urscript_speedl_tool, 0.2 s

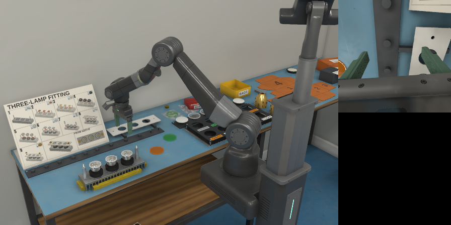R -232 902 1582, 0 100 0, -65 0 76, 98. Base. Camera 975, 0 46 89, 100 1 0

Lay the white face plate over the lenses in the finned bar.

speedl(in_tool([-0.232, 0.145, 0.029, -0.03, -0.02, 0.31]), a=5)
rq_move(28)
set_base([0.000, 0.000, 0.00])
